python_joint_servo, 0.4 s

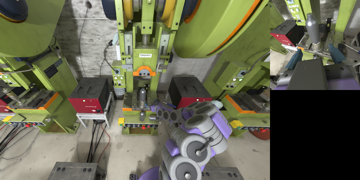R joints 4 16 27 30 -59 -12 -21, 661 -5 212, 83 36 -43, 39 -92 0, 94. Torso joints 179. Base. Head 0 42. Camera 58 140 922, 74 0 -67, 0 -100 0
arm.servo_j([0.071, 0.282, 0.475, 0.527, -1.022, -0.210, -0.367])
arm.gripper.move(0.094)
torso.move(0.179)
base.move(0.000, 0.000, 0.000)
head.move(0.000, 0.731)

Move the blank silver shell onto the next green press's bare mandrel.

finish()
